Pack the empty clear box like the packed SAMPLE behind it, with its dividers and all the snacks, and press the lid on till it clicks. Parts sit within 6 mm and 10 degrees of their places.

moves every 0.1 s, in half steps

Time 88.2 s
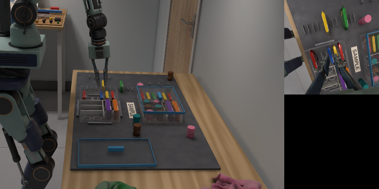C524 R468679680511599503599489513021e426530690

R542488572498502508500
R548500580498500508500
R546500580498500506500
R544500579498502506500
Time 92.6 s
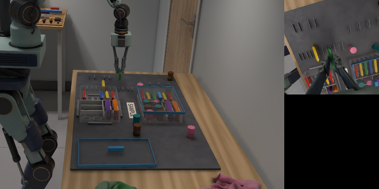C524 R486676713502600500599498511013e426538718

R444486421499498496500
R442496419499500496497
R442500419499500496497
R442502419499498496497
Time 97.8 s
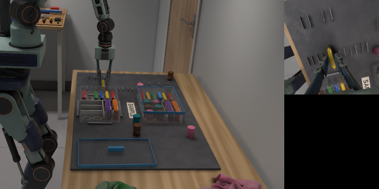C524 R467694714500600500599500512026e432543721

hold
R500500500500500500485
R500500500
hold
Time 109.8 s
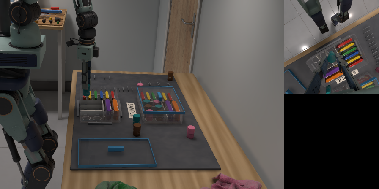C524 R453673654501600505513495599030e417526675

R500516500
R499546498
R499566496502498501500
R501566496
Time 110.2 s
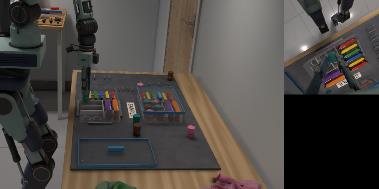C524 R452682653500600506513494599030e425531670

R501550498501500498500
R499534502
R499518502
hold
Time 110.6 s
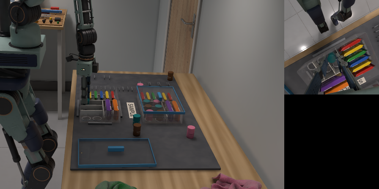C524 R452690653501600506513494599030e431536664

hold
R500502500500500500510
R500502500500500500505
hold
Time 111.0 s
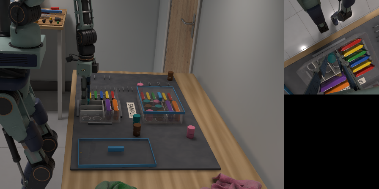C524 R453690653501600506513494599036e431536664

hold
R500496500
R500486500
R500470500e483480529
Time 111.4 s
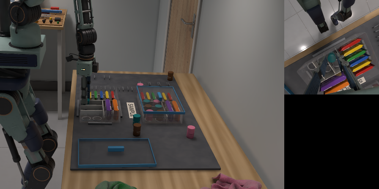C524 R453689653501600506513494599035e430535665

R500444500
R507426496500500500510
R539446480
R575478463498502501500
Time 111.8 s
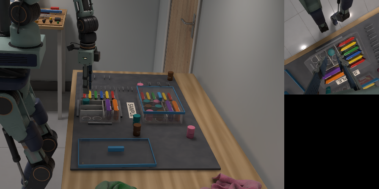C524 R456676652502600506513494599035e423529673

R592496454
R594500454496500501500
R594500454
R594500454496500499500
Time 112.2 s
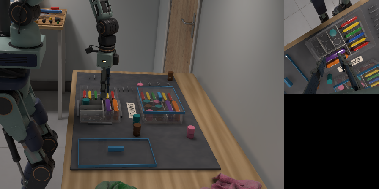C524 R476676642500600504513496599045e434536672

R595502452496502499500
R595504452496502499500
R592510454
R589520457496500499500
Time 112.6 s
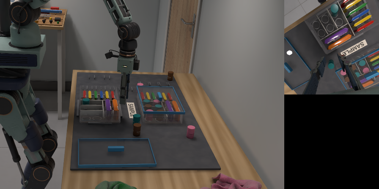C524 R495676633500600502514498599045e445547669

R575536465
R555546474
R527530487
R507508496
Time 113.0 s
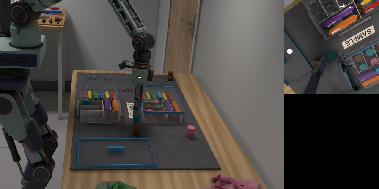C524 R509684626499600501514499599045e454559665

hold
hold
R499510502498500499500
R501522504
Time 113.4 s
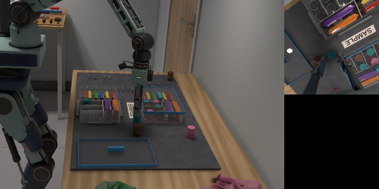C524 R509684626500600500514500599045e454559666

R501530504
R500532500
R500522500
hold
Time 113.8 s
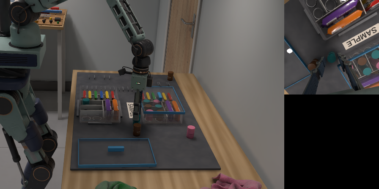C524 R509691626500600500514500599045e456563665

hold
R500500500500500500482
hold
hold
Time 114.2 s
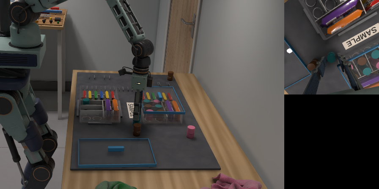C524 R510691626500600500514500599038e456563665

hold
hold
hold
R500486500500500500496
R500466500
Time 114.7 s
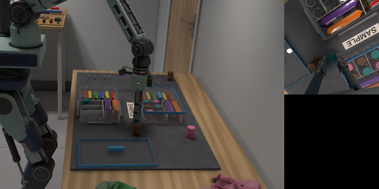C524 R509690626500600500514500599030e456562665

R500436500
R496414501
R470420510
R441446523
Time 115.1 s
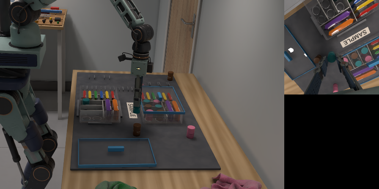C524 R507674627500600500514500599030e449552668

R422472532
R415486534e454450524
R411494533e454454522
R411498535501498502500e454458516
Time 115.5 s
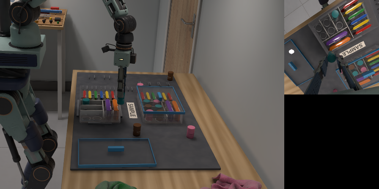C524 R489670634501600499514500599030e438539673

R411502535e454462514
R413506533
R425512530
R439518524
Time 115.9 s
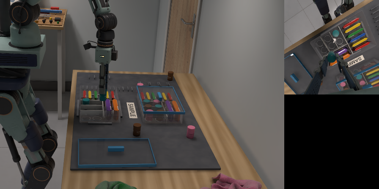C524 R470671641501600500513500599030e428532675

R465512515
R488504505
hold
R502500499500498500500
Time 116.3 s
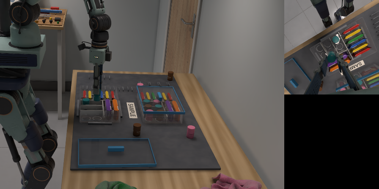C524 R466673643500600500513500599030e427531675

hold
hold
R500532500
R500562500502500499500
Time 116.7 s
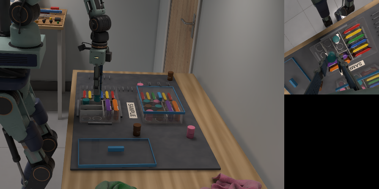C524 R466676643500600500512500599030e429532674

R500568500
R500558500
R499544502
R500526500
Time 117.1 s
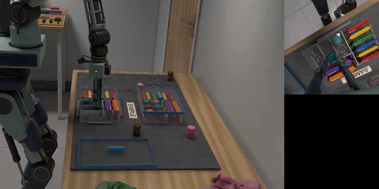C524 R466689643500600501512499599030e437540668

R498510499
hold
R500500500
hold
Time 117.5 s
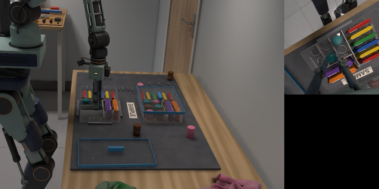C524 R466690643501600501513499599030e438540667

R500500500500500500510
R500500500500500500505
hold
hold
R500498500
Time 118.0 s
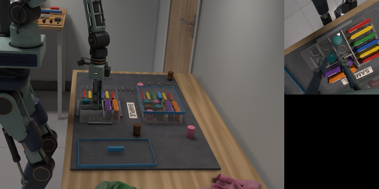C524 R466690643501600501512499599035e438540667

R500486500
R500470500
R500444500
R506428495500502500510
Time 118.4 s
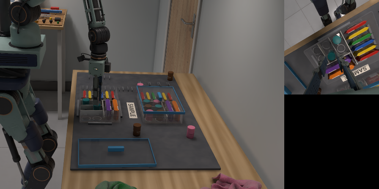C524 R466685643501600501513499599035e433536670

R531446473500512500500
R558478450500520500500
R572498438499524502500
R575500436499526502500
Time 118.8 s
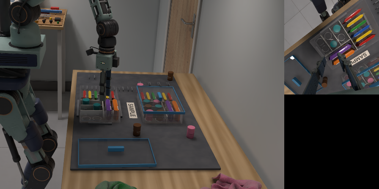C524 R477676634501600501525499597045e435538671

R574500440498526499500
R574500438498526499500
R575502436498526499500
R572506438499526498500
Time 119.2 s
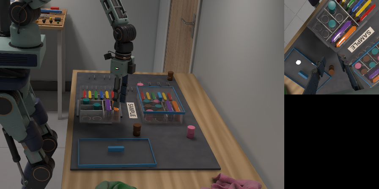C524 R491676622499600501542500591045e446548667

R572510438499526498500
R569518441499524498500
R558534452499520498500
R540542468498512499500e530562482
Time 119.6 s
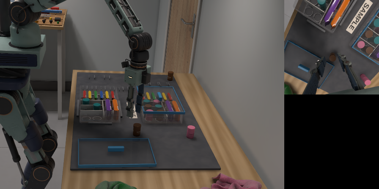C524 R507680608500600500560500580045e455563660

R521528483498506499500e519538493
R506510495499502498500e504508499
R498500499
hold
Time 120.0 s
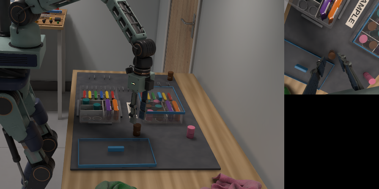C524 R510684606500600500562500579045e457568659

hold
R500510500
R500520500
R500530500
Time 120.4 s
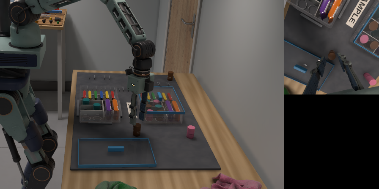C524 R510685606500600500562500579045e457569658

R500532500
R499522502
hold
hold
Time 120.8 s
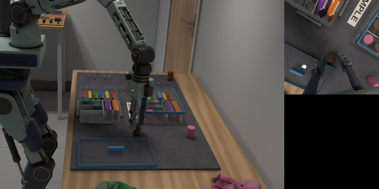C524 R510691606500600500562500579045e458571658

R500498500500500500482
hold
hold
hold
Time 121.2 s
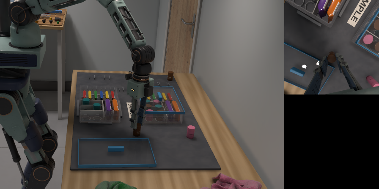C524 R510691606500600500562500579030e458571658

hold
hold
R500486500
R500468500
R500436500
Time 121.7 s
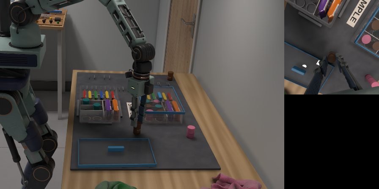C524 R510687606500600500562500579030e457569658

R495414503500502500500
R470424516500510500500
R443450531502520501500
R427472543502526501500
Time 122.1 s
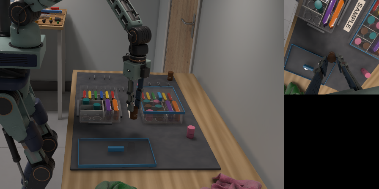C524 R504672610501600500568500574030e451556663

R418486547500528500500
R417496549499528502500
R413498550501530502500
R417502549502528501500e467460536
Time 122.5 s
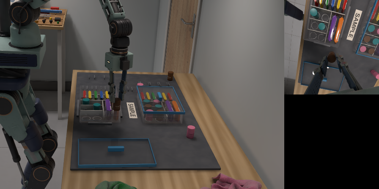C524 R485670620501600500582500557030e442543672

R415506548500528500500e467464536
R427510543499526502500e471474523
R438516536501522502500e479482515
R465512519501512502500e492494506
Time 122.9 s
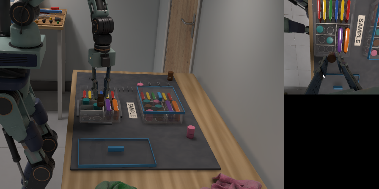C524 R469672630501600500592499540030e435536678

hold
R500500500
hold
R500504500
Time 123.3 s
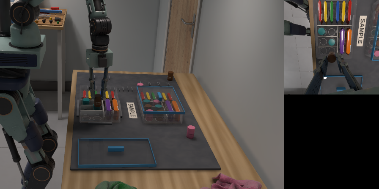C524 R468673631500600500592500539030e434536678

R501532498
R502560499502500499500
R502568501
R500560500
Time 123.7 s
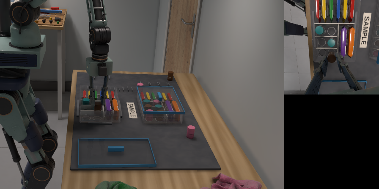C524 R468684630500600501592499539030e440542673

R499542502
R499528502
hold
R500502500
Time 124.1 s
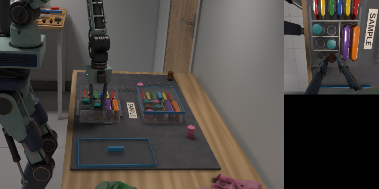C524 R468690631501600501592499539031e443545670

hold
hold
R500500500
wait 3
R500500500500500500505
hold
hold
